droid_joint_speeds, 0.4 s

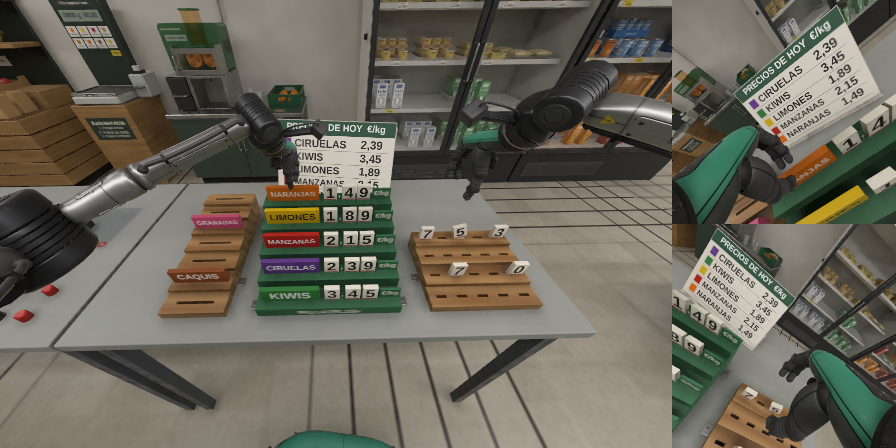R joints 99 59 -85 105 -111 68 -135, 561 -207 282, 5 3 -100, 99 10 5, 57, tips 14 10 124, 24 83 126, 6 83 126, -10 41 66, -21 39 60. L joints 79 41 -67 90 48 -77 51, 623 182 227, 4 1 -100, -99 -10 -4, 15, tips 15 -32 125, 24 -62 125, 7 -61 126, -10 -42 56, -22 -41 51. Torso joints 301. Base. Head 6 38. Camera 116 9 543, 74 8 -67, 11 -99 -1

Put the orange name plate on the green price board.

[0.00, 0.00, 0.00, 0.00, 0.00, 0.00, 0.00, 0.41, 0.000, 0.000, 0.000, 0.000, 0.000, 0.000, 0.000, 0.000, 0.000, 0.000, 0.000, 0.000, 0.000, 0.000, 0.000, 0.05, 0.51, 0.13, 0.43, 0.24, -0.08, -0.07, 0.41, 0.000, 0.043, 0.000, 0.000, -0.045, 0.000, -0.002, -0.044, -0.001, 0.000, 0.006, 0.016, -0.001, 0.002, 0.010, 0.000, 0.000, 0.000, 0.000, 0.00, 0.00]
